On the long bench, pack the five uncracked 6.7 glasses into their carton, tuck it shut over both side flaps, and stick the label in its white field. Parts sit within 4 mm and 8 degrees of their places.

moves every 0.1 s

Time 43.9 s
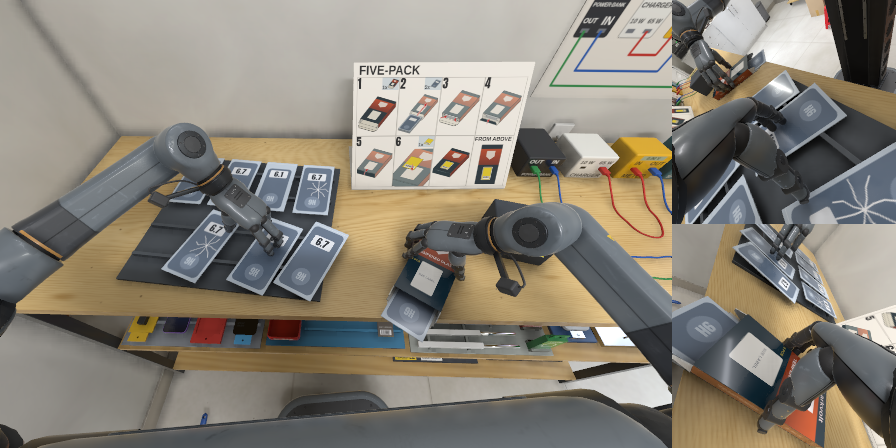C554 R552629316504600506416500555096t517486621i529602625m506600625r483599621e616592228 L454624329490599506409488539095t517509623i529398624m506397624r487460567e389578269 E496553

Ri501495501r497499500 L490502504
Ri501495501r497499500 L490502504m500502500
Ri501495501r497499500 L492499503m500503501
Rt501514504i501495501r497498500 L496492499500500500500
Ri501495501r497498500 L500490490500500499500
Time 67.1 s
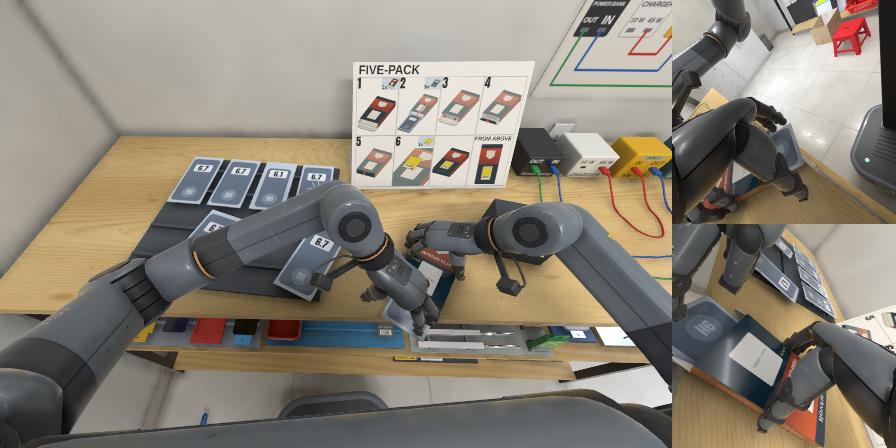C554 R552628316503600506416500555096t517486622i529602625m506600625r483599621e616592228 L523622288501600501412500547092t516507624i529399625m506398624r487459561e424596284 E496553

Ri501495501r498498500 L436492523501495500500r500501506
Ri501495501r498498500 L431494527501494500500r500500504
Ri501495501r498498501 L433495526500494500500e452490469
Rt501514504i501495501r498498501 L440495523500495500500r500500501
Ri501495501r498498501 L449497519500496501500r500500501
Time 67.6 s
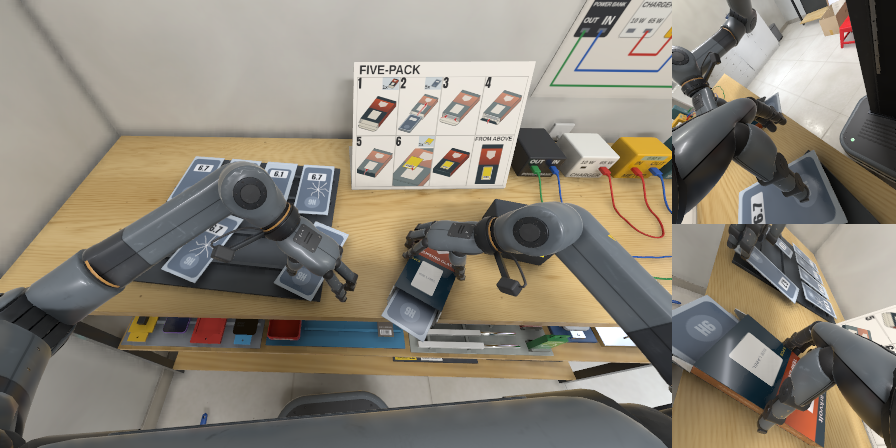C554 R553628316504600506416500555096t517486621i529602625m506600625r483599621e616592228 L489618301502600503408501538093t517508623i529399625m506398624r487460566e398591270 E496553

Ri501495501r497499500 L466503514
Ri501495501r497499500 L481509509500499501500
Ri501495501r497499500 L492508504
Ri501495501r497499500
Ri501495501r497499500
Ri501495501r497499500
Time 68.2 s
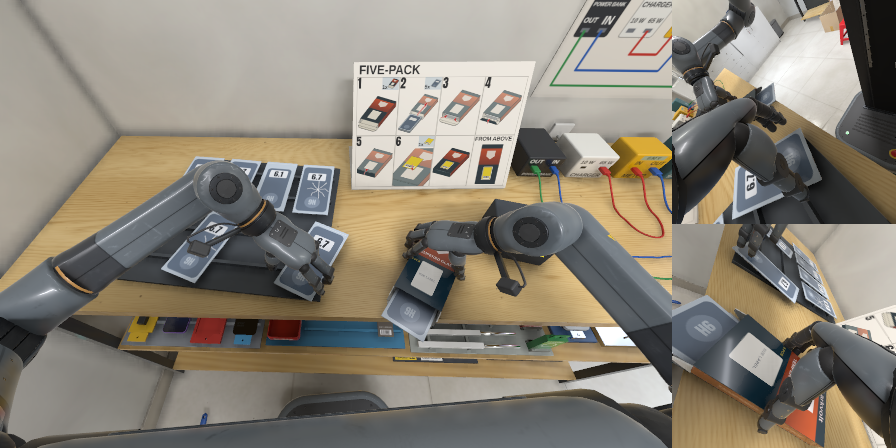C554 R552628316504600506416500555096t517486621i529602625m506600625r483599621e616592228 L482621304501600503407500537093t517508623i529399625m506398624r487460566e392589265 E496553

Ri501495501r497498500 L500501501
Ri501495501r497498500 L499504501500499500500
Ri501495501r498498500 L499508500
Ri501495501r498498501 L498510500
Ri501495501r498498501 L498509500
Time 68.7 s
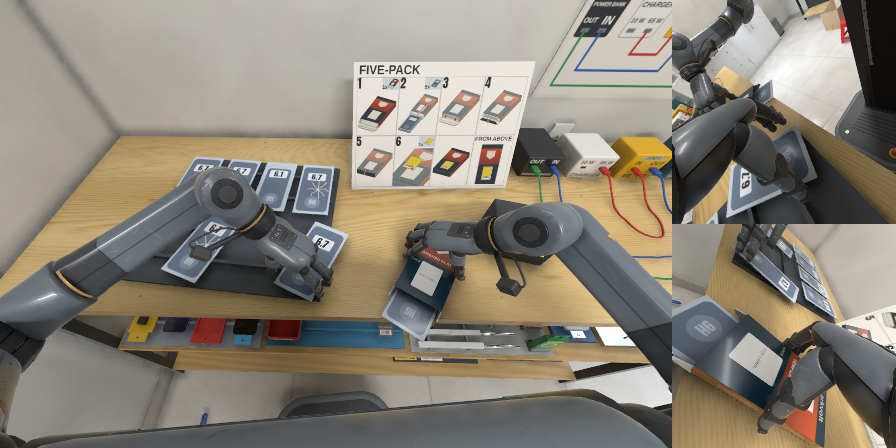C554 R552628316504600506416500555096t517486621i529602625m506600625r483599621e616592228 L481624304501600503407500536093t517508623i529399625m506398624r487460566e392589264 E496553

Ri501495501r498498500 L499509500
Ri501495501r497499500 L499509501500500499500
Rt502514504i501495501r497499500 L500508501
Ri501495501r498498500 L500506500500500499500
Ri501495501r498498500 L500504500
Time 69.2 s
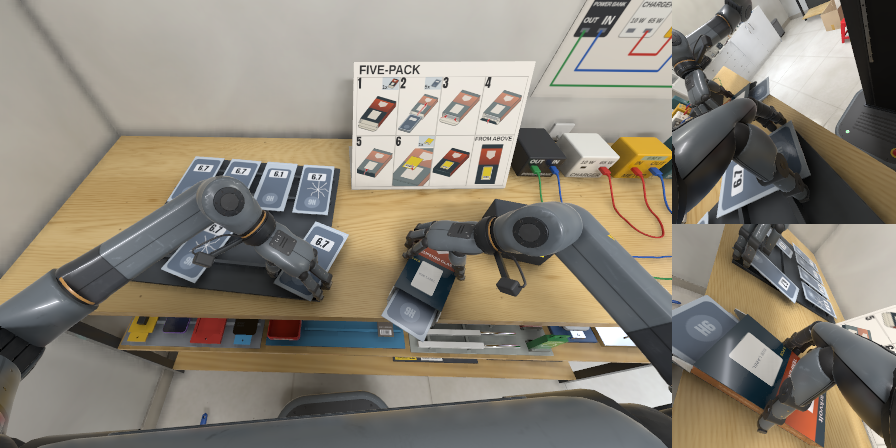C554 R552628316504600506416500555096t517486622i529602625m506600625r483599621e616592228 L481628304502600503407501536093t517508623i529399625m506398624r487460566e392591262 E496553

Ri501495501r498498500
Ri501495501r498498501
Ri501495501r498497501
Ri501495501r498498501 Lt500498500i500503500m500503500
Ri501495501r497499500 Lt500495500i499505500m500506500
Rt501514504i501495501r497499500 Lt500495500i500505500
Ri501495501r497499500 Lt500498501i500500501m500502501
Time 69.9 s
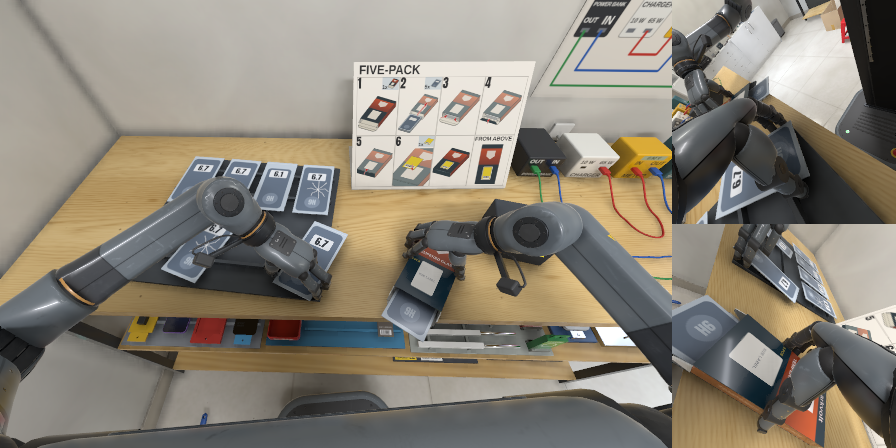C554 R552628316504600506416500555096t517486622i529602625m506600625r483599621e616592228 L481628304502600503407501536086t517505623i528403625m506401624r487460566e392591262 E496553

Ri501495501r497499500 Lt500492502i500501501m500504501r500500498
Ri501495501r497498500 Lt500486502i500505501m500506500r500500497
Ri501495501r497498500 Lt500485502i500506501m500508500
Ri501495501r498498500 Li500506501r500500497
Ri501495501r498498500 Lr500500497
Ri501495501r498498501
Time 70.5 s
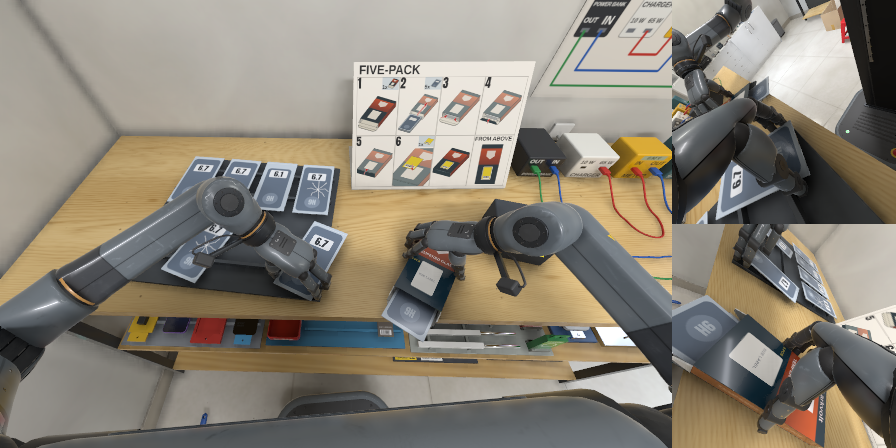C554 R552628316504600506416500555096t517486621i529602625m506600625r483599621e616592228 L481628304502600503407501536084t517503624i528403625m506401624r487460562e392591262 E496553

Ri501495501r498498501 Lr500500497
Ri501495501r498498501
Ri501495501r497499500 L500499500
Ri501495501r497499500 L500491500r500499498
Ri501495501r497499500 L501480500
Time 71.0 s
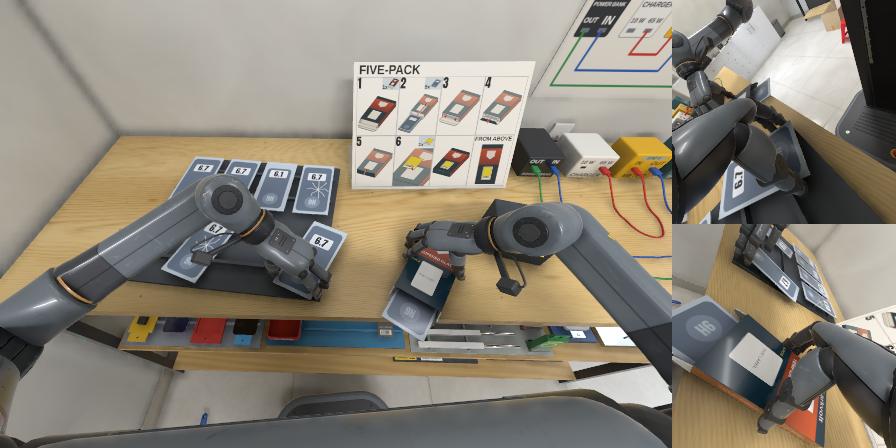C554 R553628316504600506416500555096t517486621i529602625m506600625r483599621e616592228 L481625304502600503407501536084t517503624i528403625m506401624r487459558e392591262 E496553

Ri501495501r497499500 L504472496
Ri501495501r497499500 L509471489500501500500r500499499
Ri501495501r497498500 L520484473500502500500
Ri501495501r497498500 L531499457500503500500
Ri501495501r498498500 L538507448500504500500e514516503
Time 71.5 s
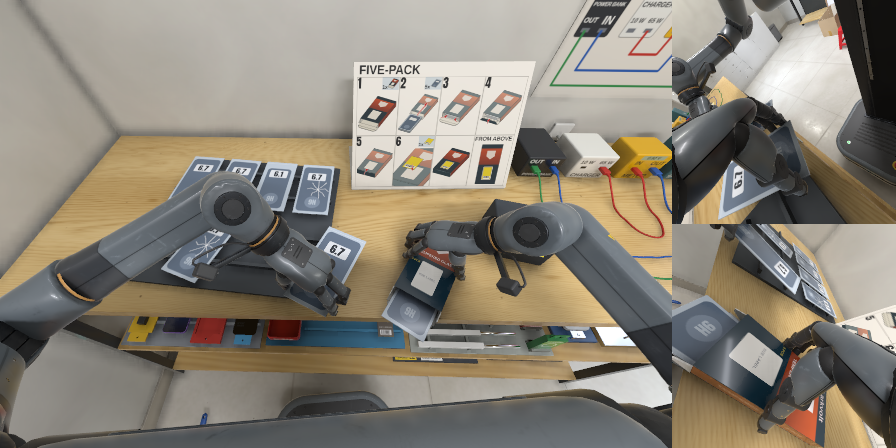C554 R553628316504600506416500555096t517486621i529602625m506600625r483599621e616592228 L491617290502600503408500539084t517503624i528403625m506401624r487458557e393589265 E496553

Ri501495501r498498500 L540508445500504500500e520519506
Ri501495501r498498501 L540508445500504500500e524519509
Ri501495501r498498501 L539507446500505500500e528518511
Ri501495501r498498501 L534508452500504500500
Ri501495501r497499500 L528510460499503500500
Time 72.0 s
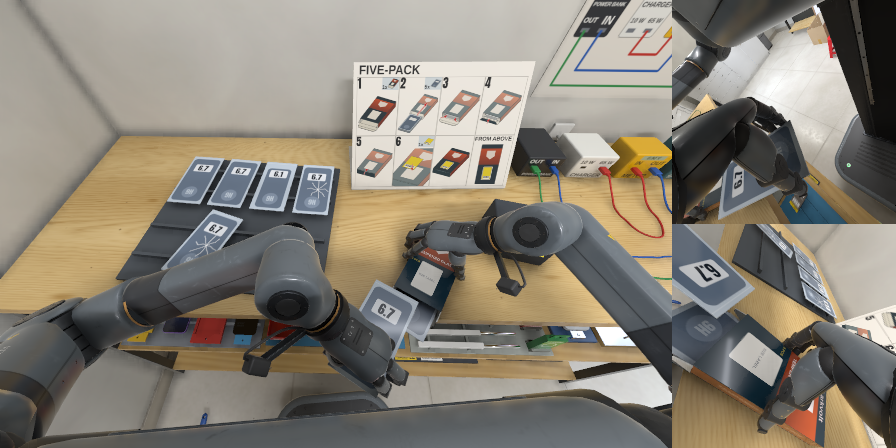C554 R552628316504600506416500555096t517486622i529602625m506600625r483599621e616592228 L510622262501600503411499546084t517503624i528403625m506401624r487458557e406599270 E496553

Ri501495501r497499500 L518514474499502500500
Ri501495501r497499500 L508516488
Ri501495501r497499500 L502512497
Ri501495501r497498500
Ri501495501r497498500
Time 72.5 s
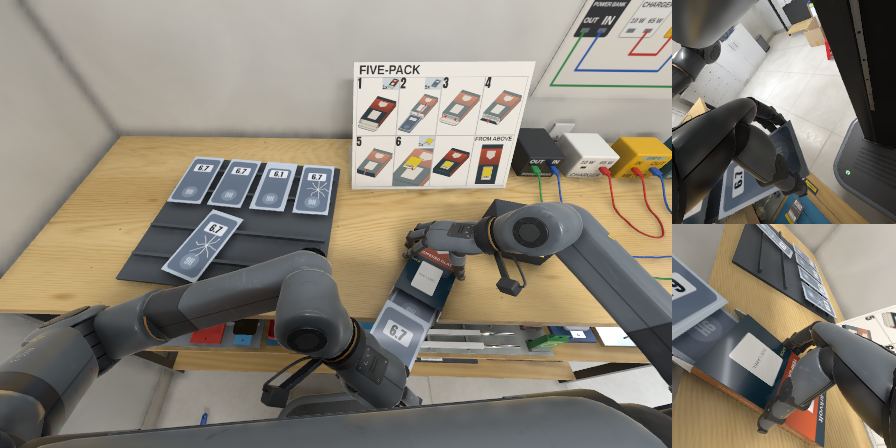C554 R552628316504600506416500555096t517486622i529602625m506600625r483599621e616592228 L514627257501600503412500547084t517503624i528403625m506401624r487458557e410603269 E496553

Ri501495501r497498500
Ri501495501r498498500 L501500501
Rt502514504i501495501r498498500 L503504503501501499500
Ri501495501r498498501 L505508506503501499500
Ri501495501r498497501 L511507515502501499500
Ri501495501r498498501 L517503524
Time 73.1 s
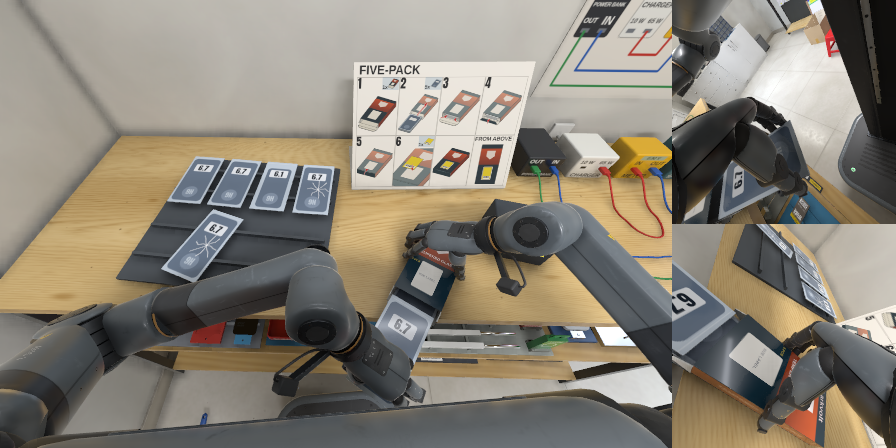C554 R553628316504600506416500555096t517486622i529602625m506600625r483599621e616592228 L517630261502600505412500548084t517503624i528403625m506401624r487458557e412603270 E496553

Ri501495501r497499500 L521500530
Ri501495501r497499500 L521500533
Ri501495501r497499500 L521500533
Rt501514504i501495501r497498500 L521500531
Ri501495501r497498500 L519501529
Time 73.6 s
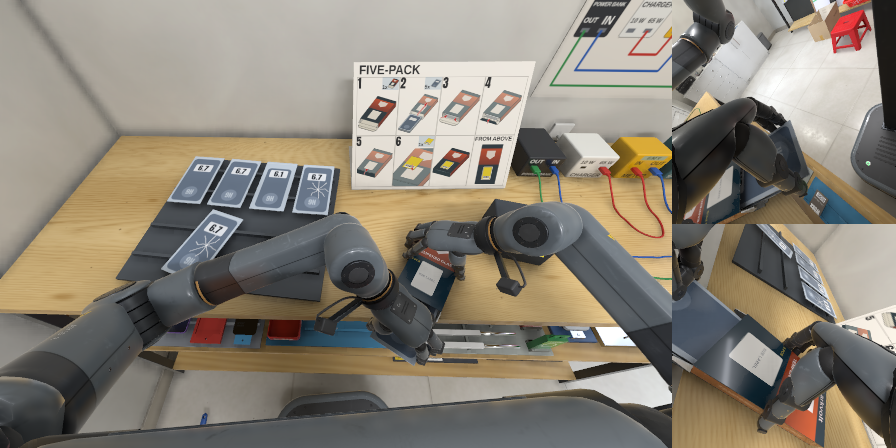C554 R552628316504600506416500555096t517486622i529602625m506600625r483599621e616592228 L529630278502600505413500548084t517503624i528403625m506401624r487458557e424602278 E496553

Ri501495501r498498500 L517502526
Ri501495501r498498500 L514503521
Ri501495501r498498501 L511503517
Ri501495501r498498501 L506502510
Ri501495501r498498501
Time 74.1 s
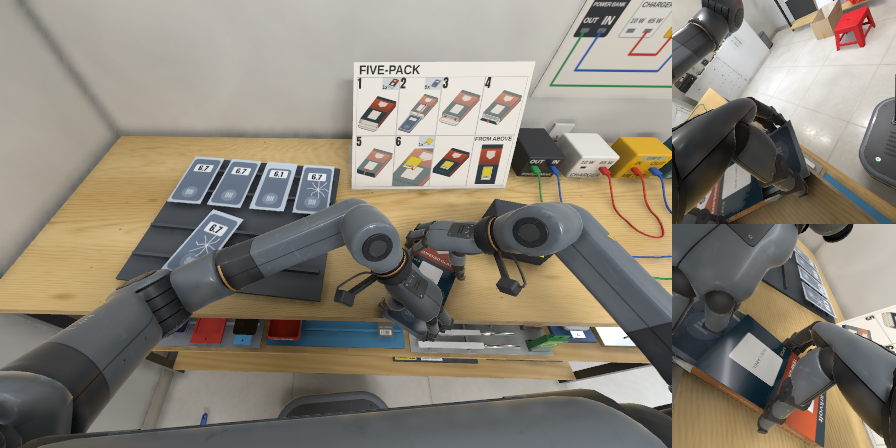C554 R553628316504600506416500555096t517486621i529602625m506600625r483599621e616592228 L535631287503600504413500549084t517503624i528403626m506402624r487458557e431601283 E496553

Ri501495501r497499500
Ri501495501r497499500
Ri501495501r497499500 L500500501500500500500
Ri501495501r497499500
Ri501495501r497499500
Ri501495501r497498500
Rt502514504i501495501r497498500 L500500500500500500500
Ri501495501r497498500 Lt501488502i500507501r500499499
Ri501495501r498498500
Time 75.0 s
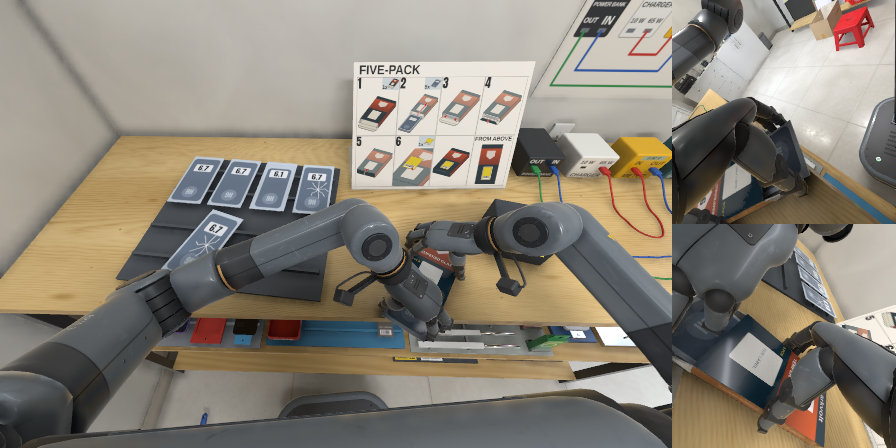C554 R552628316504600506416500555096t517486622i529602625m506600625r483599621e616592228 L534631286503600505413500549084t517503624i528403626m506402624r486458557e431601282 E496553

Ri501495501r498498501
Ri501495501r498497501
Ri501495501r498498501 L500501501t501493501i500503500m500504500
Ri501495501r497499500 L501501502500499500500t500499500i500499500m500499500
Ri501495501r497499500 Lt500501500
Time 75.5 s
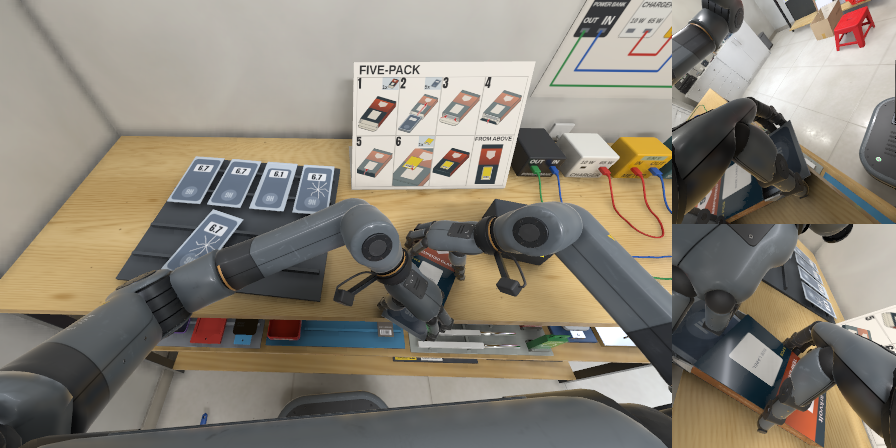C554 R553628316504600506416500555096t517486622i529602625m506600625r483599621e616592228 L535631287503600504413500549086t517505624i528403625m506401624r486457556e431601282 E496553

Ri501495501r497499500 Lt500501500i500498500m500498500
Ri501495501r497498500 L500501501
Ri501495501r497498500
Ri501495501r497498500
Ri501495501r498498500 L501501501500499501500
Ri501495501r498498500 L499495499
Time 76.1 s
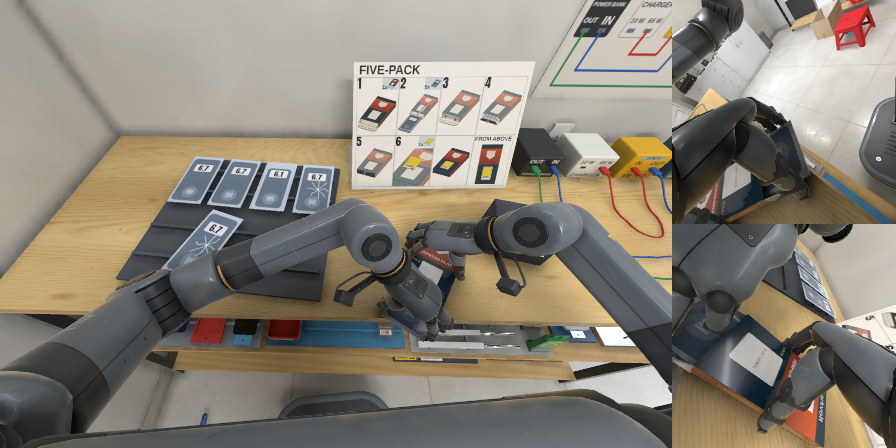C554 R553628316504600506416500555096t517486622i529602625m506600625r483599621e616592228 L535631287502600505413500549089t517506624i528401625m506400624r486457556e431601283 E496553

Ri501495501r498498501 L497485496
Ri501495501r498497501 L488476499500499500500
Ri501495501r498498501 L473473508500498500500m500499500r500501501
Ri501495501r497499500 L458474521500496500500t500501500i500499500r500501505
Ri501495501r497499500 L446477532499495500500t500502500i500498500r500503506
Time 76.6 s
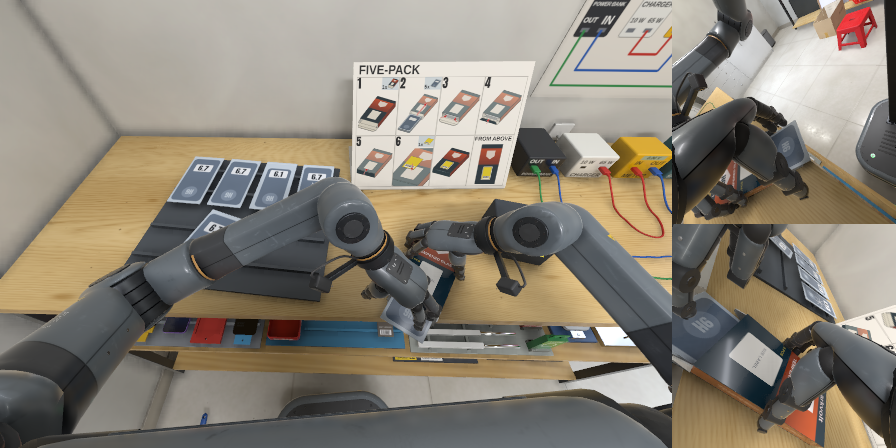C554 R552628316503600506416500555096t517486622i529602625m506600625r483599621e616592228 L524619290502600505411499545089t517506624i528401625m506399624r487458558e422597283 E496553

Ri501495501r497499500 L439479538499495500500r500502507
Rt501514504i501495501r497498500 L437479540499495500500i500499500r500501505
Ri501495501r497498500 L438479540499495501500t500501500r500500504e466485487
Ri501495501r498498500 L438479541499494501500e470485487
Ri501495501r498498500 L438482541500494501500e473484488
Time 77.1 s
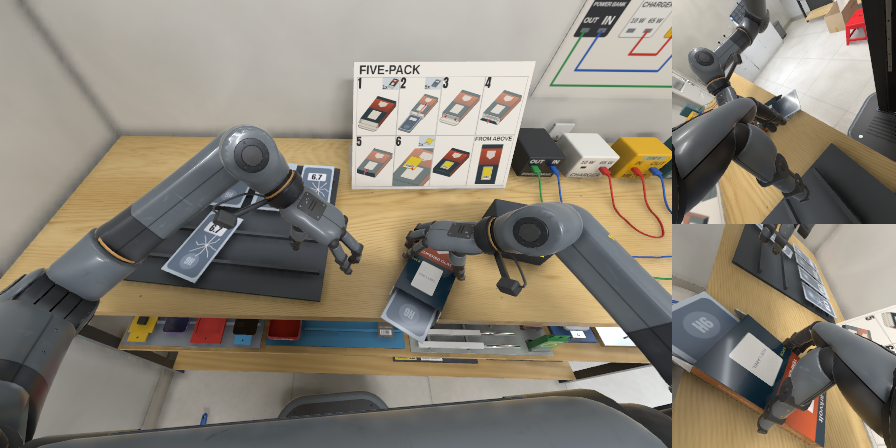C554 R553628316503600506416500555096t517486621i529602625m506600625r483599621e616592228 L491608311502600504407501536093t517508623i529399625m506399624r487460566e402589276 E496553

Ri501495501r498498501 L436485541500494501500e476483489
Ri501495501r498498501 L435492541499494501500e481484490
Ri501495501r498498501 L434498542499494501500e485486492
Ri501495501r497499500 L436505541500495501500
Ri501495501r497499500 L435511542500494501500
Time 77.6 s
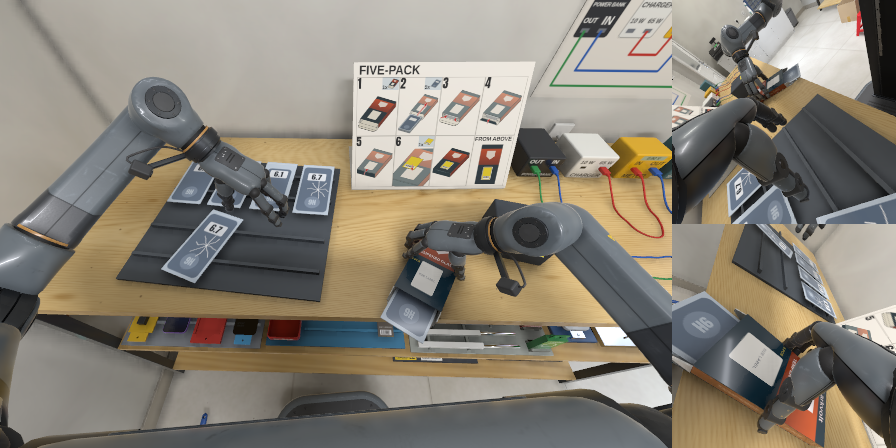C554 R553628316504600506416500555096t517486621i529602625m506600625r483599621e616592228 L457604333501600504404500526092t517508623i529399625m506399624r487460566e392582271 E496553

Ri501495501r497499500 L436515541500494501500
Ri501495501r497499500 L436517540500495501500
Ri501495501r497499500 L436518541500494501500
Ri501495501r497498500 L437519540500494501500
Ri501495501r497498500 L442518537500495501500
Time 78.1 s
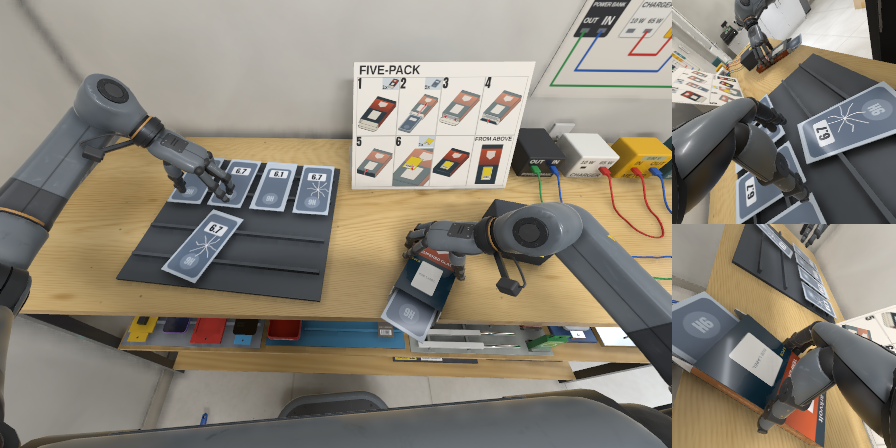C554 R553628316504600506416500555096t517486621i529602625m506600625r483599621e616592228 L423612355501600503401501516092t517508623i529399625m506399624r487460566e393575277 E496553

Ri501495501r498498500 L450515533500496501500
Ri501495501r498498500 L463515525500496502500
Ri501495501r498498501 L478516514
Ri501495501r498498501 L490514507
Ri501495501r498498501
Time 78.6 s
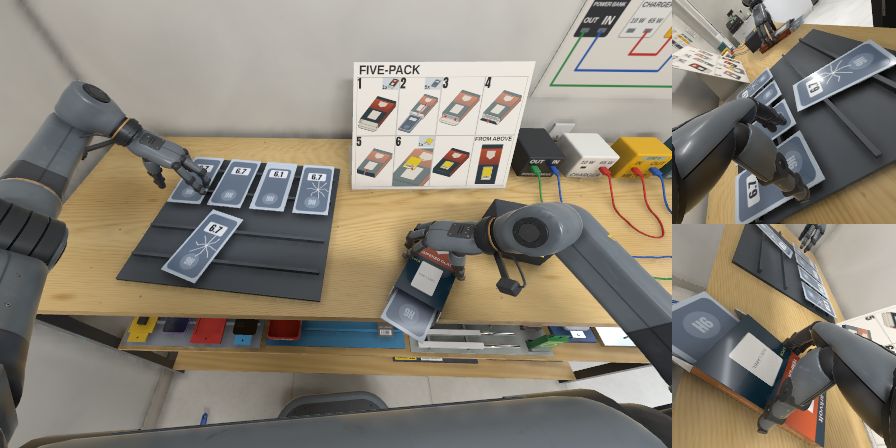C554 R552628316504600506416500555096t517486621i529602625m506600625r483599621e616592228 L406620366501600503401500510092t517508623i529399625m506399624r487460566e403568289 E496553

Ri501495501r497499500 L499502501
Ri501495501r497499500
Ri501495501r497499500
Ri501495501r497499500
Ri501495501r497499500 L500501500
Ri501495501r497498500 L500505500
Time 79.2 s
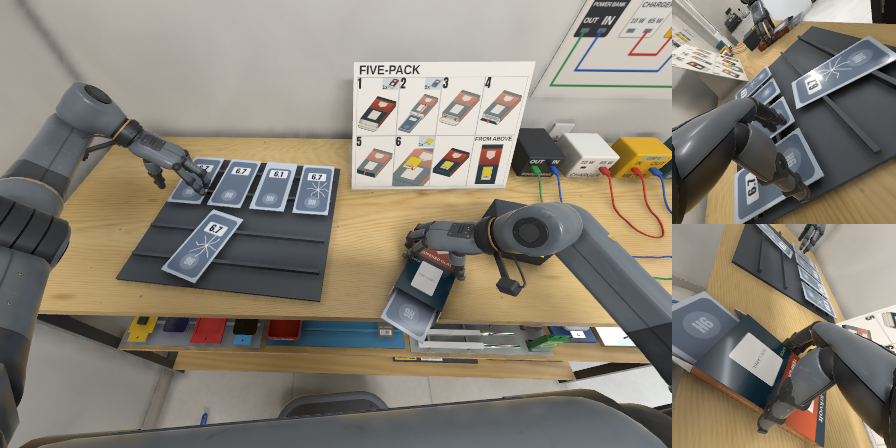C554 R552628316504600506416500555096t517486622i529602625m506600625r483599621e616592228 L405620366500600503401499510092t517508623i529399625m506399624r487460566e403568289 E496553

Ri501495501r497498500 L499509500
Rt502514504i501495501r497498500 L499510500
Ri501495501r498498500 L499509500500501500500
Ri501495501r498498501 L499509500500501499500
Ri501495501r498497501 L500508500
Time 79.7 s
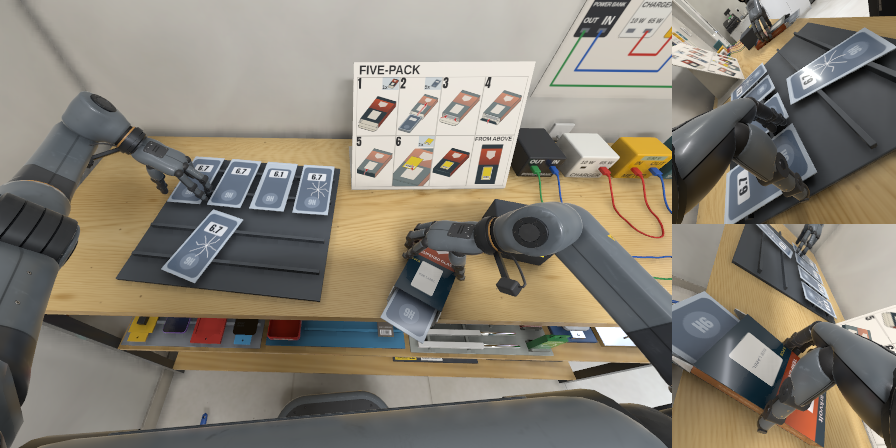C554 R553628316504600506416500555096t517486622i529602625m506600625r483599621e616592228 L405625366501600503401500511092t517508623i529399625m506399624r487460566e406568291 E496553

Ri501495501r498498501 L500508500500500499500
Ri501495501r497499500 L500507500
Ri501495501r497499500
Ri501495501r497499500
Rt501514504i501495501r497499500
Ri501495501r497498500
Ri501495501r497498500 Lt500497500i500501499m500503500
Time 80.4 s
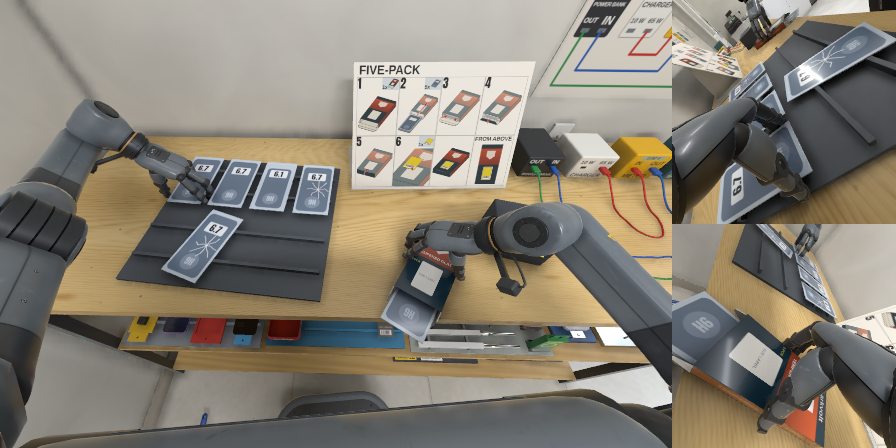C554 R553628316504600506416500555096t517486621i529602625m506600625r483599621e616592228 L405628366501600503401501511092t517508623i529399625m506399624r487460566e407569291 E496553

Ri501495501r498498500 Lt500495500i500503499m500506500
Ri501495501r498498500 Lt500495500i500503499
Ri501495501r498498501 Lt499500500i500501500m500501500
Ri501495501r498498501 Lt500494501i500502501m500502500
Ri501495501r498498501 Lt500488502i500505501m500505500r500500497
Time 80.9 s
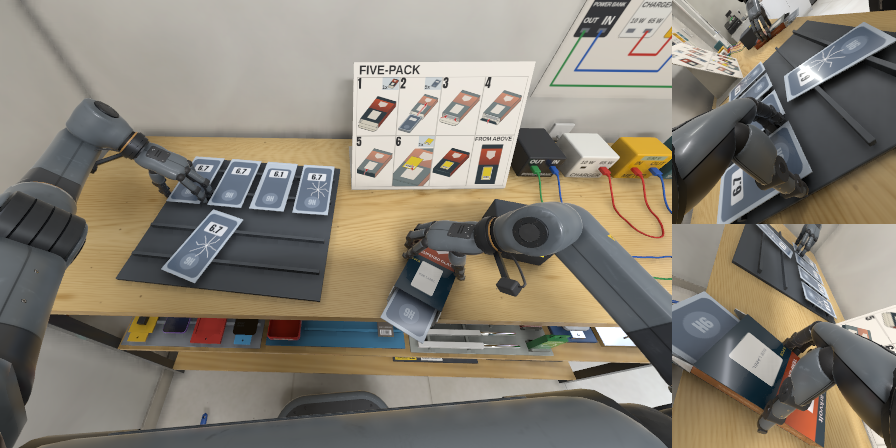C554 R552628316504600506416500555096t517486621i529602625m506600625r483599621e616592228 L405628366501600503401501511085t517504624i528402625m506402624r487460566e407569291 E496553

Ri501495501r497499500 Lt501484502i500506501m500507500
Ri501495501r497499500 Li500506502r500500497
Ri501495501r497499500 Lt501485501i499508501m500509500r500500497
Ri501495501r497499500 Lr500500497
Ri501495501r497499500 Lr500500497
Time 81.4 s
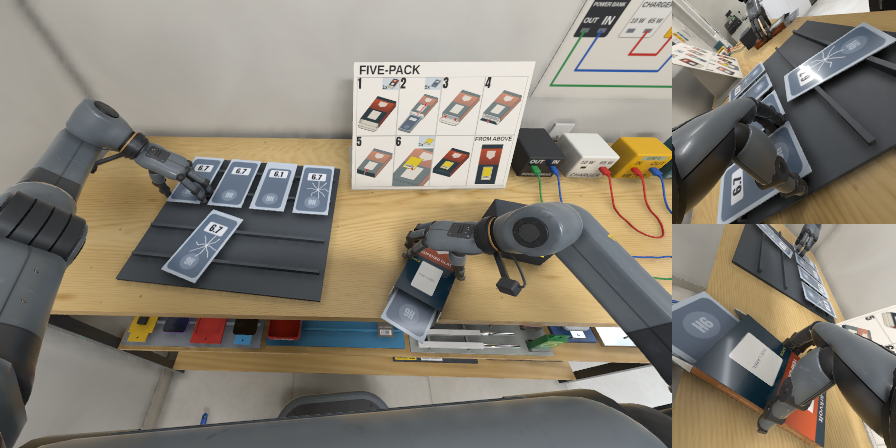C554 R553628316504600506416500555096t517486621i529602625m506600625r483599621e616592228 L405628366501600503401501511083t517503624i528403625m506403624r487460561e407569291 E496553

Ri501495501r497498500 Lr500500497
Ri501495501r497498500 L500499501
Ri501495501r498498500 L500489501t501487501i500506501m500507500r500499498
Ri501495501r498498500 L501478500i500505501
Ri501495501r498498501 L505470495t501488501r500499499
